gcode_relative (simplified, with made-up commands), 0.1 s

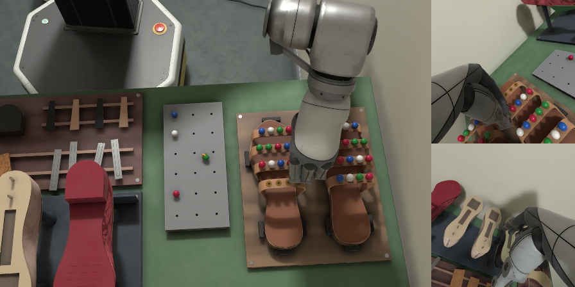R 632 57 301, 0 0 -100, 100 0 0, 104, tips 9 -10 133, 25 112 135, 7 113 135, -11 113 131. L 589 581 84, 7 -1 -100, -99 12 -7, 0, tips 18 -44 123, 19 -59 124, 6 -47 79, -11 -43 72. Base. Camera 862 484 839, -37 -5 -93, -9 100 -2

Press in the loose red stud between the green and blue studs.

T2 G91 G1 X0.0 Y-2.5 Z-2.7
T2 M100 (thumb) -0.6 -1.0 -1.8
T2 M100 (index) 0.5 4.3 -1.3
T2 M100 (middle) 0.1 0.1 -1.2
T2 M100 (ring) 0.0 -1.0 -1.9
